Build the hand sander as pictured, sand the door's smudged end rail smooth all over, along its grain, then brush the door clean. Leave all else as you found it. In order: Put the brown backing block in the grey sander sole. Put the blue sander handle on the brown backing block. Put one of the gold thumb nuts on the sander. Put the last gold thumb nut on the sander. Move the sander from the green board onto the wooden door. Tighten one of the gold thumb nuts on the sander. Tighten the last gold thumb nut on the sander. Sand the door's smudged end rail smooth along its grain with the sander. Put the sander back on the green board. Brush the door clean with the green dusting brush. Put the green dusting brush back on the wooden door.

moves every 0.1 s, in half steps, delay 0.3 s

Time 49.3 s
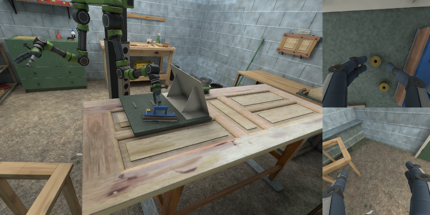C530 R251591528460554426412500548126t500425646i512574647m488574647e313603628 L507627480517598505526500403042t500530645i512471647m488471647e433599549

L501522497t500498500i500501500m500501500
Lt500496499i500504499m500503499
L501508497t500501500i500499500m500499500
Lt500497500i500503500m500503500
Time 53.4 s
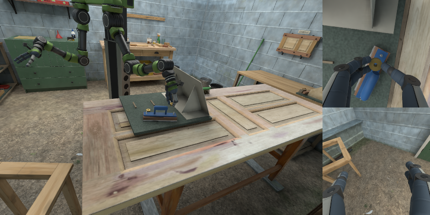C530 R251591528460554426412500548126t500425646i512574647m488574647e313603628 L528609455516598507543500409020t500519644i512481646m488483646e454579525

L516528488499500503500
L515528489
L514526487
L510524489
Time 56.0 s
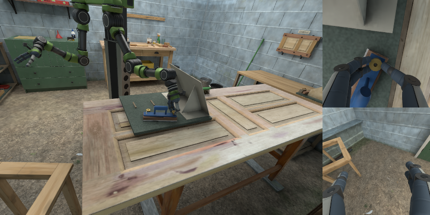C530 R251591528460554426412500548126t500425646i512574647m488574647e313603628 L533622452515599507542500409020t500519644i512481646m488482646e457577524

L502506499500586500500t500490497i500512496m500507498
L501506497500588500500t500488496i500513495m500508497
L501506497500588500500t500487495
L503506496500588500500
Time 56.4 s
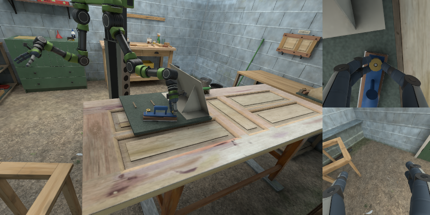C530 R251591528460554426412500548126t500425646i512574647m488574647e313603628 L532623452516599502511500401020t500519644i512481646m488483646e458577526

L503506496499582503500
L503504496499558503500
hold
hold
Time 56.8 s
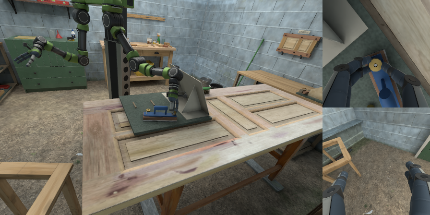C530 R251591528460554426412500548126t500425646i512574647m488574647e313603628 L532623452516599494460501408019t500519644i512481646m488483645e464573526

hold
hold
Lt500494498i500507498m500504499
Lt500501500i500501500m500501500
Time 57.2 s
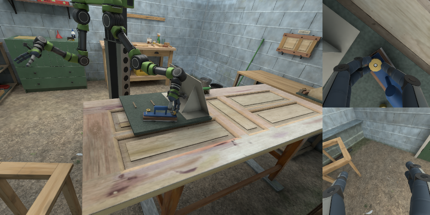C530 R251591528460554426412500548126t500425646i512574647m488574647e313603628 L532623452513599490443500418019t500518644i512481646m488483645e468569525

Lt500502500i500499500m500498500
Lt500502500i500497500m500497500
Lt500503500i500496500m500496500
Lt500503500m500496500
Lt500502500
L501504497t500502500i500498500m500497500
L501496497t500502501i500498500m500497501
L501484497t500503501m500497501
L501466497
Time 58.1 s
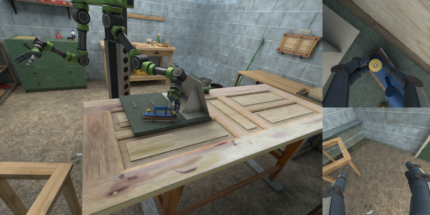C530 R251591528460554426412500548126t500425646i512574647m488574647e313603628 L532623452513599490443500418029t500523644i512476646m488478646e468568525

L501456497
L497448499t500504500i500496500m500496500
L493448503500502500500
L483454510501504502500
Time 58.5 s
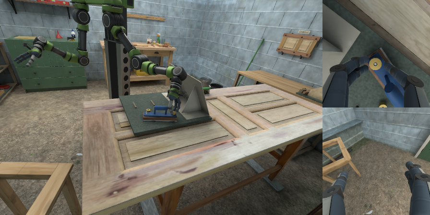C530 R251591528460554426412500548126t500425646i512574647m488574647e313603628 L532620452513599490443499418034t500526645i512475646m488475646e468569525

L475462518499506503500
L467472524500506504500
L461482530500508504500
L452494534500508504500
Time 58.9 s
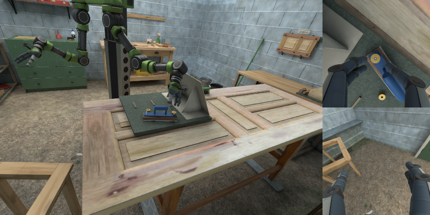C530 R251591528460554426412500548126t500425646i512574647m488574647e313603628 L531610453513599490443499418041t500529645i512471646m488472647e468569525

L443506538500510504500
L433520541502510504500
L424534541503512501500
L420544536502510499500
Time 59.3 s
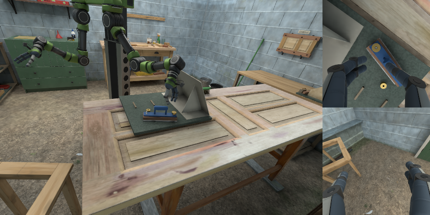C530 R251591528460554426412500548126t500425646i512574647m488574647e313603628 L524606458511599489439498421041t500530645i512471646m488471647e464575529

L422548532501508497500
L431548526501506497500
L440546522501506497500
L449540518501506497500
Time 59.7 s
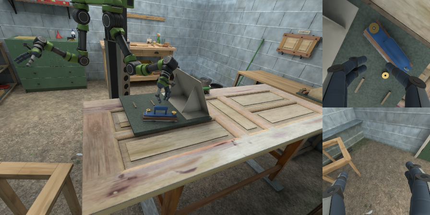C530 R251591528460554426412500548126t500425646i512574647m488574647e313603628 L512610466509599489434498425042t500530645i512471646m488471647e455585535

L456536514501504497500
L464530513501504497500
L471524509
L480516505499502498500
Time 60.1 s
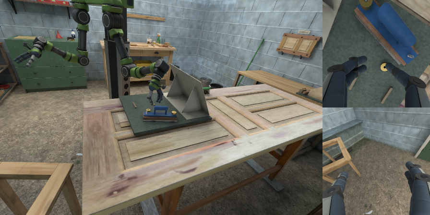C530 R251591528460554426412500548126t500425646i512574647m488574647e313603628 L500618470511599488431499427042t500530645i512471646m488471647e445592541

L489510501
hold
L499504498
hold
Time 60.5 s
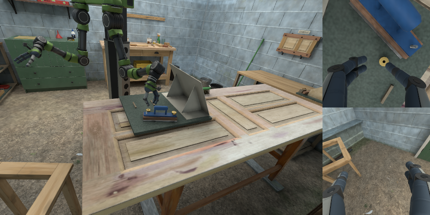C530 R251591528460554426412500548126t500425646i512574647m488574647e313603628 L495622472512599488430500429042t500530645i512471646m488471647e440595545

hold
L490508489
L482514480
L477524475
L480530476
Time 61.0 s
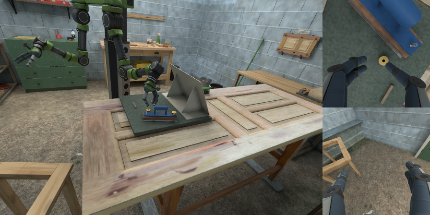C530 R251591528460554426412500548126t500425646i512574647m488574647e313603628 L494622473513598488430500429042t500530645i512471646m488471647e439596545

L485536483
L492536488
L497534495
L500530496
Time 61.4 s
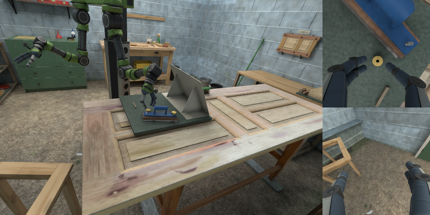C530 R251591528460554426412500548126t500425646i512574647m488574647e313603628 L490626469513598488430500429042t500530645i512471646m488471647e437596545

L499524498t500496500i500503500m500503500
L499520498t500498500i500502500m500502500
Lt500495499i500504499m500505499
L501508497t500501500i500501500m500501500
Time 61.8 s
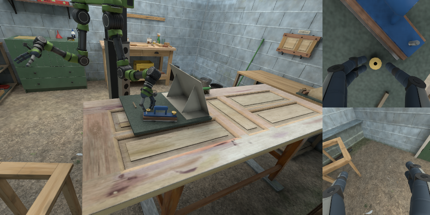C530 R251591528460554426412500548126t500425646i512574647m488574647e313603628 L490631468513598488430500429041t500530645i512471646m488471647e436597545

Lt500497500i500503500m500504500
Lt500491501i500510501m500510501
Lt500497500i500502500m500502500
Lt500491497i500507498m500508498
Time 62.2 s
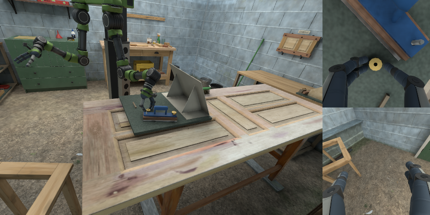C530 R251591528460554426412500548126t500425646i512574647m488574647e313603628 L490632469513598488430500429036t500527645i512474646m488474646e436597546

Lt500485494i500511496m500513496
Lt500484494i500513496m500514496
Lt500488496m500510498
hold
